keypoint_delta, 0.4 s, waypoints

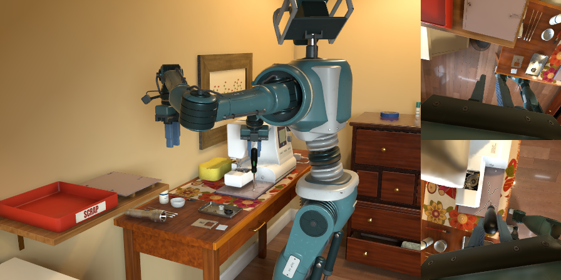R 174 426 1707, 2 96 27, 99 2 -13, 25. L -120 285 1293, 0 100 0, 51 0 86, 23. Base. Camera 1382, 0 21 98, 100 2 0

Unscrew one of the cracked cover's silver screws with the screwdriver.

R502499499534497511465505490 L500500500
